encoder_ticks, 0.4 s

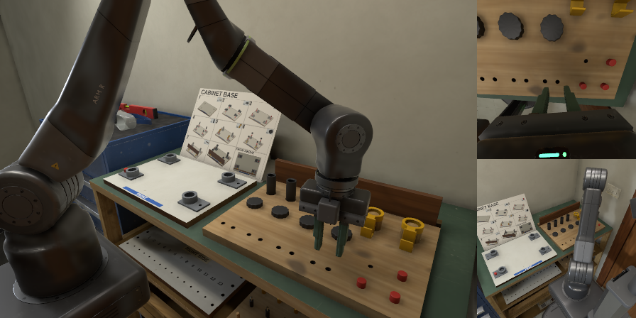R joints 43 44 83 0 53 -54, 395 -402 79, 0 1 -100, 17 -98 -1, 29. Torso joints 493. Base. Camera -50 -575 443, 69 61 -37, 65 -76 -4
2539,2544,2995,2053,2654,1439,29,493,0,0,2048

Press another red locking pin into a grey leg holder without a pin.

2593,2602,2880,2045,2709,1471,29,493,0,0,2048
